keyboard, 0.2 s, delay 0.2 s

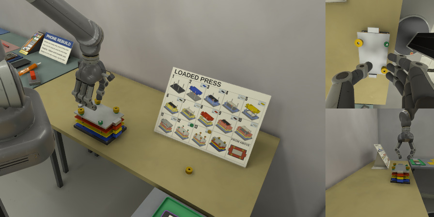R -240 618 896, -4 100 3, -52 0 -85, 38, tips 0 -32 176, 30 29 178, 0 29 178, -30 30 178. Base. Camera 794, 4 58 81, 100 -7 0

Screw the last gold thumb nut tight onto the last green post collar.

> x1 B -12 0 -1.4
